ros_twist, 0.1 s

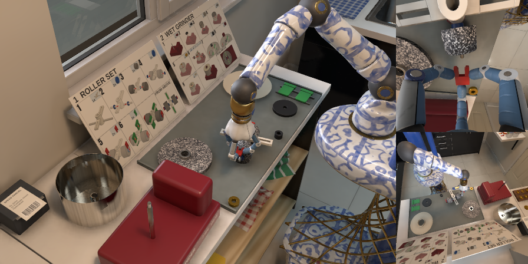R 388 351 953, -1 1 -100, -92 40 1, 27, tips 0 -23 132, 19 11 132, -17 10 132. Base. Camera -32 1269 1961, 39 -63 -67, -84 -54 1

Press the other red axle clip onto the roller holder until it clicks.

twist: {linear: {x: 0.013, y: -0.033, z: 0.031}, angular: {x: -0.02, y: -0.04, z: -0.72}}
gripper: {position: 0.013}
thumb: {thumb_x: 0.000, thumb_y: 0.000, thumb_z: 0.000}
index: {index_x: 0.000, index_y: 0.000, index_z: 0.000}
middle: {middle_x: 0.000, middle_y: 0.000, middle_z: 0.000}
cmd_vel: {linear: {x: 0.000, y: 0.000}, angular: {z: 0.00}}
